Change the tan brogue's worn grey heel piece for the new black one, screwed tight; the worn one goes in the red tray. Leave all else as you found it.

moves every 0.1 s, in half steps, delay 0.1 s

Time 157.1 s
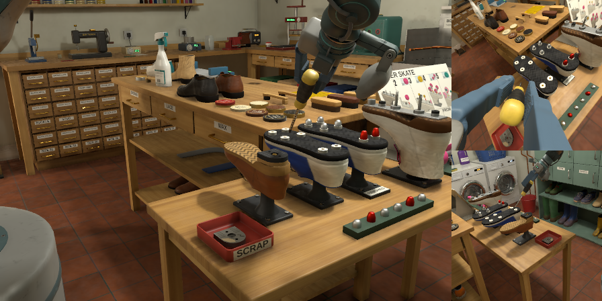C518 R551534461497561579584545469025e472447385

R551536461551528472500
R551542461545536469500
R548550462535542465500
R543564463527548462500
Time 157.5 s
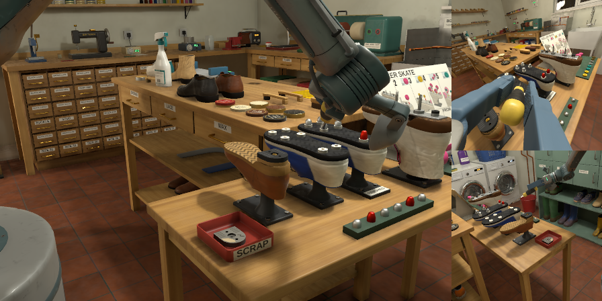C518 R562542453524529593586539466025e480453379

R529584470514550463500
R515604481501550465500
R495614498486540471500
R480616513479530478500
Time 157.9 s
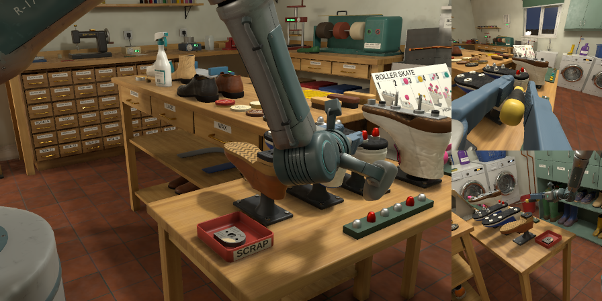C518 R568560448558513580578521440025e488464383

R472606524478518485500
R471592530480510493500
R476570527484502495500
R482548521487500498500
